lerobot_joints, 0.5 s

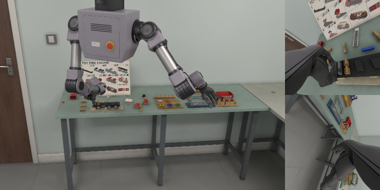R joints -26 41 110 0 -66 6, 321 -551 192, -23 -61 -76, 95 2 -30, 96, tips 15 -12 123, 26 105 124, 5 106 125, -16 106 122, -40 102 103. L joints -26 -5 97 -42 -53 71, 284 320 58, 0 0 -100, -59 -81 0, 0, tips 16 -35 109, 21 -51 110, 5 -43 74, -11 -40 66, -27 -38 59. Torso joints 646. Base. Camera -1336 -745 934, 85 35 -39, 38 -92 2
{"right_j1.pos": -25.6, "right_j2.pos": 41.3, "right_j3.pos": 109.9, "right_j4.pos": 0.0, "right_j5.pos": -66.0, "right_j6.pos": 5.8, "right_grip.pos": 100, "right_thumb_x.pos": 15.0, "right_thumb_y.pos": -12.1, "right_thumb_z.pos": 123.1, "right_index_x.pos": 25.9, "right_index_y.pos": 105.4, "right_index_z.pos": 124.4, "right_middle_x.pos": 5.0, "right_middle_y.pos": 106.3, "right_middle_z.pos": 125.3, "right_ring_x.pos": -16.1, "right_ring_y.pos": 106.2, "right_ring_z.pos": 121.7, "right_little_x.pos": -39.7, "right_little_y.pos": 102.0, "right_little_z.pos": 103.2, "left_j1.pos": -26.1, "left_j2.pos": -4.9, "left_j3.pos": 97.1, "left_j4.pos": -41.7, "left_j5.pos": -53.1, "left_j6.pos": 71.2, "left_grip.pos": 0, "left_thumb_x.pos": 15.5, "left_thumb_y.pos": -35.0, "left_thumb_z.pos": 108.7, "left_index_x.pos": 21.2, "left_index_y.pos": -50.6, "left_index_z.pos": 109.8, "left_middle_x.pos": 5.0, "left_middle_y.pos": -43.2, "left_middle_z.pos": 74.0, "left_ring_x.pos": -11.3, "left_ring_y.pos": -40.1, "left_ring_z.pos": 65.9, "left_little_x.pos": -27.1, "left_little_y.pos": -38.0, "left_little_z.pos": 58.9, "t1.pos": 645.6, "forward.pos": 0.0, "left.pos": 0.0, "turn_left.pos": 0.0}

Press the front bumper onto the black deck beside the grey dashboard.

{"right_j1.pos": -25.8, "right_j2.pos": 41.6, "right_j3.pos": 109.9, "right_j4.pos": 0.2, "right_j5.pos": -66.0, "right_j6.pos": 6.0, "right_grip.pos": 100, "right_thumb_x.pos": 15.0, "right_thumb_y.pos": -12.0, "right_thumb_z.pos": 123.1, "right_index_x.pos": 25.9, "right_index_y.pos": 105.4, "right_index_z.pos": 124.4, "right_middle_x.pos": 5.0, "right_middle_y.pos": 106.3, "right_middle_z.pos": 125.3, "right_ring_x.pos": -16.1, "right_ring_y.pos": 106.2, "right_ring_z.pos": 121.8, "right_little_x.pos": -39.7, "right_little_y.pos": 102.0, "right_little_z.pos": 103.2, "left_j1.pos": -25.4, "left_j2.pos": -4.8, "left_j3.pos": 93.1, "left_j4.pos": -43.4, "left_j5.pos": -50.9, "left_j6.pos": 74.3, "left_grip.pos": 1, "left_thumb_x.pos": 15.6, "left_thumb_y.pos": -40.6, "left_thumb_z.pos": 108.2, "left_index_x.pos": 21.4, "left_index_y.pos": -49.9, "left_index_z.pos": 109.6, "left_middle_x.pos": 5.0, "left_middle_y.pos": -43.3, "left_middle_z.pos": 73.6, "left_ring_x.pos": -11.4, "left_ring_y.pos": -39.9, "left_ring_z.pos": 65.6, "left_little_x.pos": -27.4, "left_little_y.pos": -37.9, "left_little_z.pos": 59.0, "t1.pos": 645.2, "forward.pos": 0.0, "left.pos": -0.1, "turn_left.pos": 0.0}
